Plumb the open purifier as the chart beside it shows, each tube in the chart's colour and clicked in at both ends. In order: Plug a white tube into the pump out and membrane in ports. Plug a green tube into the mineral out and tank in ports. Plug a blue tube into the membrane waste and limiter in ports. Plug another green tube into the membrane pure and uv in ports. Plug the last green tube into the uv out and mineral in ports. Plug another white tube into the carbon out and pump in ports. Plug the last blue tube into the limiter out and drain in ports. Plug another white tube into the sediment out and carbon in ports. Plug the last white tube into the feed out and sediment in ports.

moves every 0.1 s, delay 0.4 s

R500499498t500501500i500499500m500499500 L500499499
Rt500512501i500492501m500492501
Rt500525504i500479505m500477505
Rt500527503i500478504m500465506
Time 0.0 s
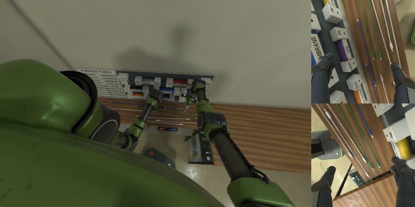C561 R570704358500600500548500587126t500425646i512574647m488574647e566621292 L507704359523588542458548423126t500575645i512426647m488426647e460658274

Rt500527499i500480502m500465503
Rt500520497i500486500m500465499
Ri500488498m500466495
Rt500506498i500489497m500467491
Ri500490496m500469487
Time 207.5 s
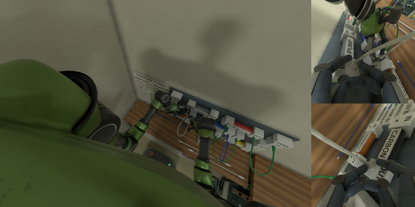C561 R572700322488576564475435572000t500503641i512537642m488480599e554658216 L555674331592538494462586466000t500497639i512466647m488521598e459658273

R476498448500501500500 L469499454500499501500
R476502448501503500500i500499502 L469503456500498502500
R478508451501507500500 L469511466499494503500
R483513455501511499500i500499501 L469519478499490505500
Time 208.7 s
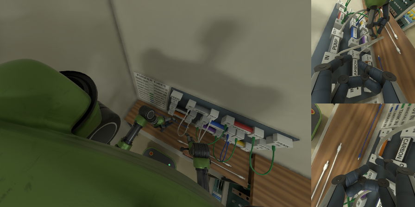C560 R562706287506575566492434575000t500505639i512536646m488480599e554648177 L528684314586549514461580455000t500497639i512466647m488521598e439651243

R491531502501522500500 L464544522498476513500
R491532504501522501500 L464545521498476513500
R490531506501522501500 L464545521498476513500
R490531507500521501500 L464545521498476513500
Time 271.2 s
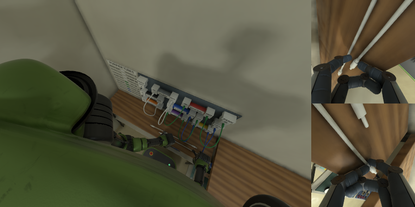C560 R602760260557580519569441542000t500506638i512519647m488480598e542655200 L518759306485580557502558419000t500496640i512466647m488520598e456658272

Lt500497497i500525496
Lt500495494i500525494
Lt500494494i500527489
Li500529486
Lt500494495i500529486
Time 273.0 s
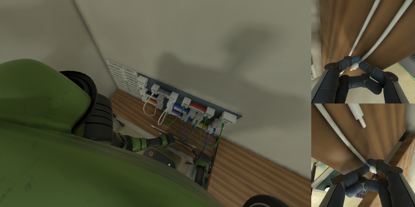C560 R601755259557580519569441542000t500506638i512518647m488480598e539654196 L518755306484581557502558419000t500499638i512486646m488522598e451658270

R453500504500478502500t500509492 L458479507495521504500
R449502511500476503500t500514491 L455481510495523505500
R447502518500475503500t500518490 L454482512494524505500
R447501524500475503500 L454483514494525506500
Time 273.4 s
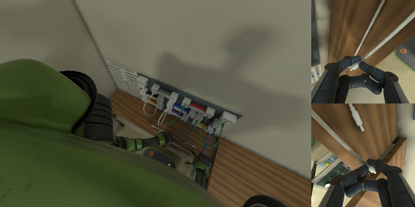C560 R595748258554581524565442549000t500502638i512515647m488479598e537651187 L513744306489582557492556418000t500499638i512486646m488522598e441656267

R446499528500475503500 L456483516493525506500
R445498531500475503500 L457483517493524507500
R443497533500475503500 L459482518493524507500
R442495534500475502500 L460482519493524508500
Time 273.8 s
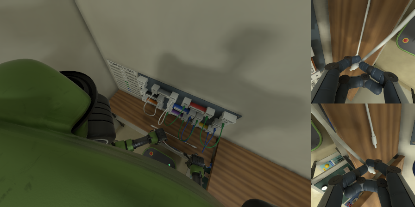C560 R579748262545582536552443564000t500503638i512515647m488479598e548650180 L499738309499585553470550419000t500499638i512486646m488522598e431653258

R442493535500475502500 L463481520494524508500
R442491537500476502500 L465481521494523508500
R443489539500477501500 L468479522494522508500
R443488540500479501500 L470478524493522508500
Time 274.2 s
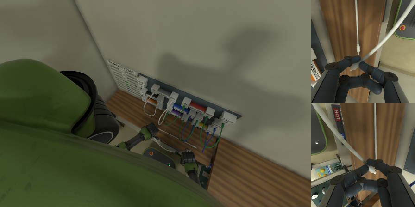C560 R562748272532583546535444575000t500504638i512516647m488479598e561652185 L486733314506589545446541427000t500499638i512486646m488522598e431650246

R444486540500479500500 L475476530492522507500
R445485540500480500500 L479474536491521505500
R446484540500481500500 L482472544491520503500
R446484540501481500500 L482471549490519500500
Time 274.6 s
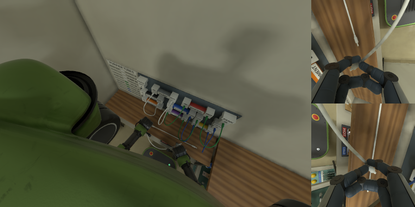C560 R544745283518583553515445582000t500504638i512516647m488479598e564655196 L475727320509592537426531440000t500499638i512486646m488522598e439650240

R446484540501482500500 L480471552491518495500
R446484540500482500500 L477472550492517491500
R446484542500482501500 L471473542494516487500
R447483544500481501500 L466474534496515484500
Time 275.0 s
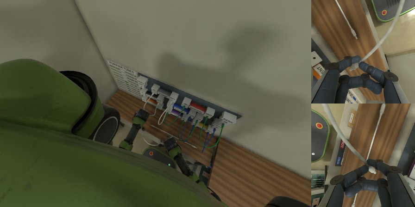C560 R526740296507583556497444583000t500504638i512516647m488479598e560657210 L469719331512596526413523456000t500499638i512486646m488522598e450654246

R450483546499482501500 L463474524499514483500
R456483547499482501500 L464475518501513483500
R466485547498485501500 L471478516502511485500
R477487546498488501500 L480481517502509488500
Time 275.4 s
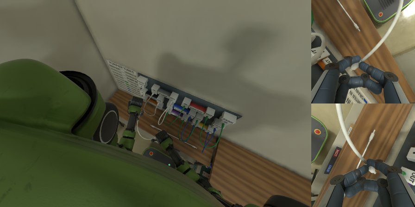C561 R509736309496583556481444581000t500504638i512516647m488479598e552658223 L462710346526596514409529470000t500499638i512486646m488522598e458657259

R491491543499492501500 L492486522502506492500
R503494540499495501500 L503491526501504495500
R512496537500497500500 L512495529
R517497535 L517497532
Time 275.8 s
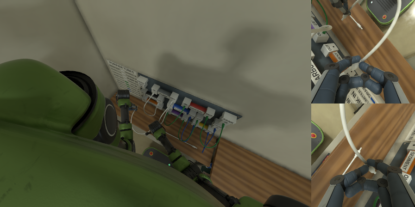C561 R496731323485583553467445577000t500504638i512516647m488479598e543655238 L452703353544589509413545482000t500499638i512486646m488522598e460658268

R519498534 L519498532
R519499532 L519499531
R517499529 L517499528
R515498524 L514499523
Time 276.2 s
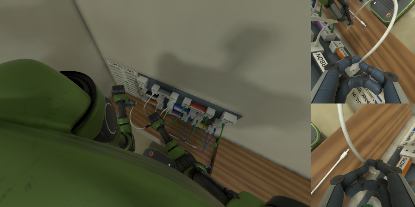C561 R496729336481584551463446575000t500504638i512516647m488479598e540652248 L453700361550586507415550486000t500499638i512486646m488522598e458658277

R510498516 L510499516
hold
hold
hold
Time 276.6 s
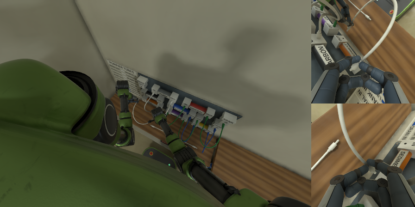C561 R502730347482584551463446575000t500504638i512516647m488479598e539649255 L459700371550586507415550486000t500499638i512486646m488522598e457657285

hold
hold
hold
L500499498
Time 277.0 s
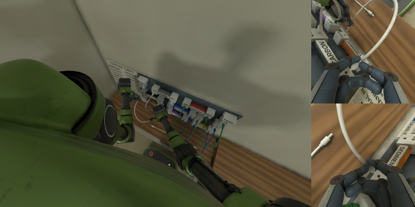C561 R503729349482584552463446575000t500504638i512516647m488479598e539648257 L460700374550586507415550486000t500499638i512486646m488522598e457657287

hold
L501498497
hold
hold
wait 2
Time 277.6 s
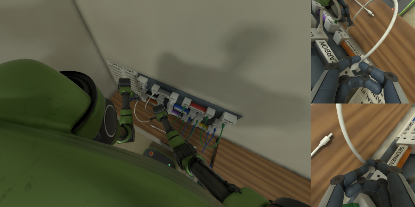C561 R503729349482584552463446575000t500504638i512516647m488479598e539648257 L460700374550586508415551486000t500499638i512486646m488522598e457657287

R504499504499500501500 L504500503
R506499509 L508500507500501500500
R508499512 L510500511
R509499513499500501500 L510499512
R508498513 L509499512
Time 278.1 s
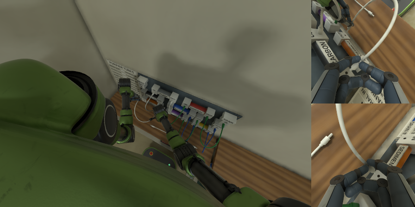C561 R503729349482584552463446575000t500504638i512516647m488479598e539648258 L460700373550586508415550486000t500499638i512486646m488522598e457657287

R507498511 L507499510
R505498507 L505499506
L503498503
R502498501
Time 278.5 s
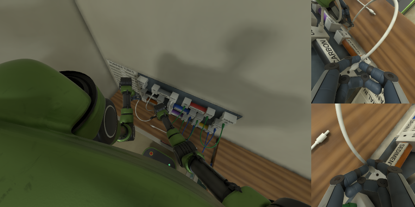C561 R505730353482584551463446576000t500504638i512516647m488479598e539645262 L463701377550586507415550487000t500499638i512486646m488522598e458656290

hold
L501499499
hold
hold
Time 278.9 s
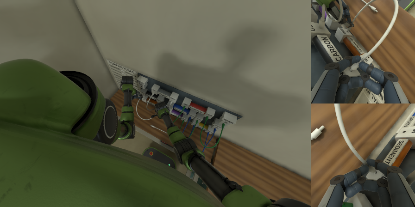C561 R507730355481584551463446576000t500504638i512516647m488479598e539645263 L464700379550586507415550487000t500499638i512486646m488522598e458656292

R502498501 L502498501
R504497504 L504498503
R506497508 L505497507
R507497511 L507498510
R509497514 L508498513
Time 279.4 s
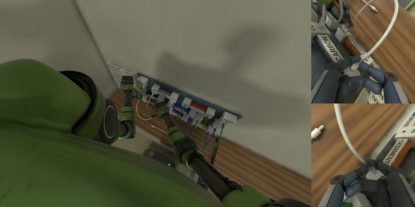C561 R507730356481584551463446575000t500504638i512516647m488479598e539644264 L465700379550586507415551487000t500499638i512486646m488522598e458656292

R510498516t500505498 L510499514
R510498517t500508496 L510499515
R511497519t500511495 L510499517
R511498519t500516492 L510500517
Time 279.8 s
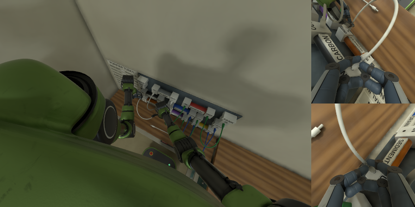C560 R508729358481584551463446575000t500504638i512516647m488479598e539643267 L466700382550586507415551487000t500500638i512487645m488522598e458655296

R511498518t500521489 L509500516
Rt500525485
hold
hold
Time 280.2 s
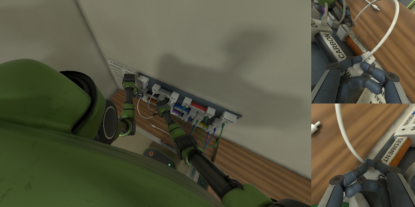C560 R510729361481584551463445575000t500501639i512514646m488479598e540642271 L468700385550586506415551487000t500503639i512490644m488522598e460654301

hold
R502498504 L501501502
R496498494 L496501493
R495498492 L495501491
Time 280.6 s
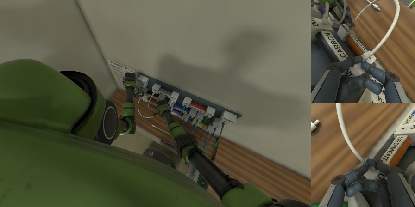C560 R510730362481584551462445575000t500504640i512516647m488480599e540641273 L469700386550586506415550487000t500503640i512492644m488522598e460654302

hold
R499498497 L499500495
R501497501 L501500498
R502497502 L501500499
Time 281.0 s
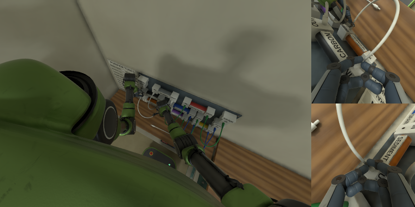C560 R509729360482584552463445575000t500505640i512517647m488480599e540643267 L467700384550586507415551487000t500503640i512491644m488522598e459655297

hold
hold
hold
hold
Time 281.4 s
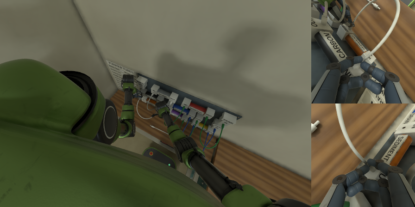C561 R508729357482584552464446576000t500506640i512518647m488481599e538643265 L466700382550586507415551487000t500502640i512491644m488522598e458655294

Rt500492501i500516500
Rt500488502i500521500
Rt500484502i500521500
Rt500489502i500522499
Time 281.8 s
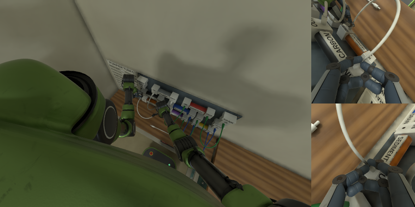C561 R508729358482584551464446576000t500506640i512518647m488481599e539643266 L466700382550586507415551487000t500502640i512490644m488522598e458655295

Rt500502500i500506499
Rt500508499i500499499
Rt500509499i500494500
hold
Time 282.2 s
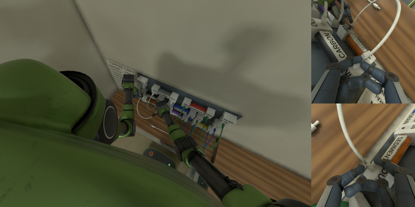C561 R508729358482584552463445575001t500491641i512541647m488478598e539643266 L466700382550586507415551487000t500502640i512490644m488522598e458655295

hold
hold
hold
Lt500505503i500483500
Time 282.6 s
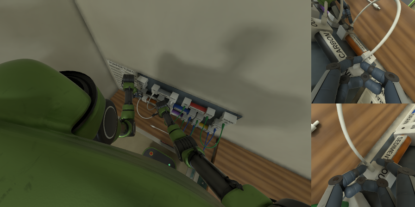C561 R508729358482584552463445575000t500500641i512536647m488479598e539643266 L466700382550586507415551487000t500502640i512490644m488522598e458655295

Lt500508504i500485498
Lt500511505i500487496
Rt500502499 Lt500511504i500482498
Rt500503499 Lt500497500i500483502
Rt500504498 Lt500488496i500488504
Rt500505498 Lt500485494i500495504
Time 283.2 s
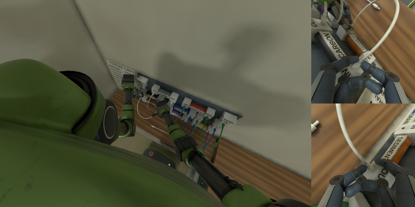C561 R508729358482584552463445575000t500500641i512536647m488479598e539643266 L466700382550586507415551487000t500508643i512478642m488522598e458655295

Lt500489495i500500503
Lt500485493
Rt500502499 Lt500482490
Rt500501499 Lt500481488
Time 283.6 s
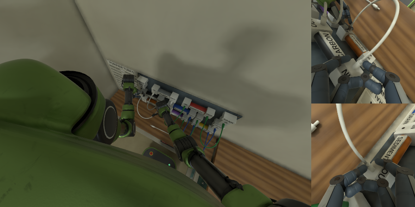C561 R508729358482584552463446575000t500502640i512536647m488479598e539643266 L466700382550586507415550487000t500503642i512463645m488522598e458655295

Rt500500499 Lt500482488
R501498499t500499500 Lt500483488
Lt500485488
R501497498t500499501 L504495498t500487489
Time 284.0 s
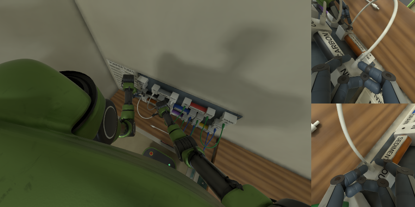C561 R509729358482584552463446575000t500502640i512536647m488479598e539643266 L466700382550586507415550487000t500495638i512464646m488520598e458655294

R500493494t500499501 L501491496t500489490
R499488489t500500501 L497485492t500490490
R496485480 L492482484500500500500t500491491
R492484470499501500500 L489482474500500501500t500492493
R486490458500504499500t500501499 L488490464502498504500t500501502
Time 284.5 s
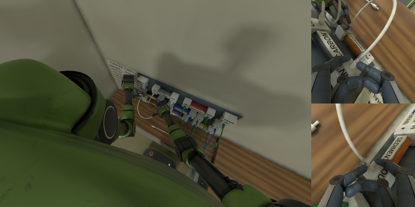C561 R509729358482584552463446575000t500500641i512536647m488479598e540644265 L466700381550587507414550487000t500495638i512464646m488520598e459655294

R482496449502507498500 L490498457503496507500t500503504
R481504441504511496500 L497505451505493512500t500503504
R485510437506515495500 L505511448506491515500t500502502
R494514435507518495500 L511515446507489518500
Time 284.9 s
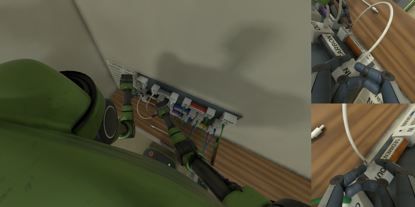C561 R506725351483584552464446576000t500500641i512535647m488479598e540648257 L462696376549587508414549487000t500491634i512464646m488520597e457656289

R504516434507520496500 L514518445507487519500
R515516436506520498500 L512521445507485519500
R525516439505520499500 L509523445507484517500
R534516444504521500500 L506525445507482512500
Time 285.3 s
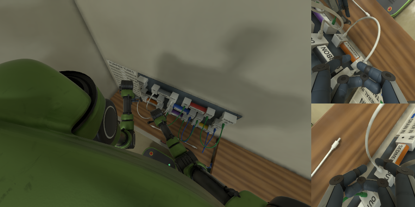C561 R501727333495582557472443578000t500500640i512536647m488479598e542654242 L462699361535592517409538481000t500496638i512464646m488520598e459658271

R541516447503521501500 L503527446507480508500
R546516450502521502500 L501528450508479503500
R548515453501521502500 L502530454508478498500
R548515455501520502500 L506531461508477494500
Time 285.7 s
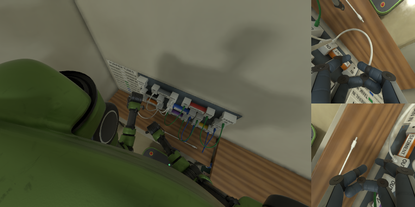C561 R506732317508578562486440578000t500500640i512536647m488479598e549658226 L465705347515595526407523470000t500496638i512464646m488521598e454656252

R548514458501520502500 L510532467507476492500
R547514459500520502500 L514532474507476491500
R546514461500520502500 L517533478507477490500
R545514463500520502500 L520532483507477490500
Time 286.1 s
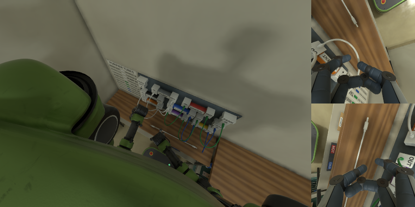C560 R520736302520577560505438578000t500500640i512536647m488479598e559658213 L465714332505593536415523452000t500496638i512464646m488521598e446651239

R544514466501520502500 L521532486507477490500
R544514470501520501500 L522531489508477490500
R545514473501520501500 L523531490508477490500
R546514478501520501500 L524530491508476490500
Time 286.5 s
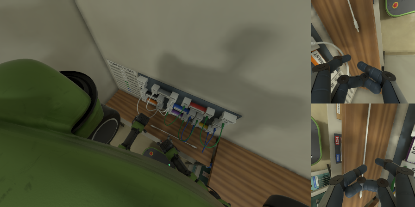C560 R535741289531578555523438575000t500500640i512536647m488479598e565656202 L470724325503589545433535435000t500496638i512464646m488521598e439649237

R547513482501520500500 L525530492507476490500
R547512486501521500500 L526529492507476490500
R547511489501521500500 L526528493507477490500
R547509493501521500500 L526527494507477491500
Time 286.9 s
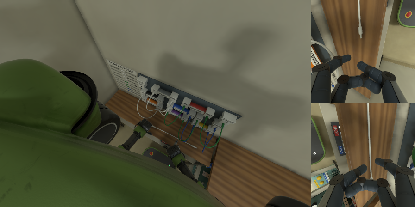C560 R551746279542578547542438566000t500500640i512536647m488479598e566654194 L478735321499584554457549424000t500496638i512464646m488521598e434650242

R545507497502521499500 L527526496506477491500
R542505503501519499500 L527523501505480492500
R538505508501516499500 L526519506504483493500
R532505514501511500500 L522516511503488495500
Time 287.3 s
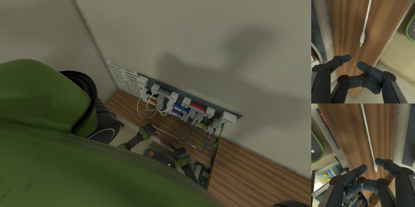C560 R566750275551578537556438555000t500500640i512536647m488479598e560653190 L486744319493580560483558420000t500496638i512464646m488521598e432652251

R525506516501507500500 L518513513502492497500
R516508514 L513512512
R509508510 L508510510501498499500
R504507505 L504507506
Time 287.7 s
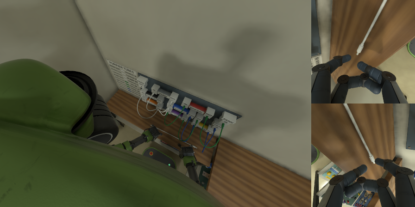C560 R577751276557577529564437544000t500500640i512536647m488479598e554655194 L493750320487577562501563422000t500496638i512464646m488521598e437655258

R502503503
hold
hold
hold
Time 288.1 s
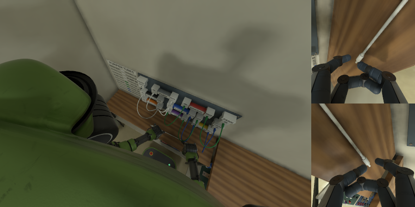C561 R582754280558577527566437541000t500500640i512536647m488479598e553656199 L497754323485577562507564423000t500496638i512464646m488521598e442656261

hold
hold
L499500500
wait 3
Rt500505497
hold
hold
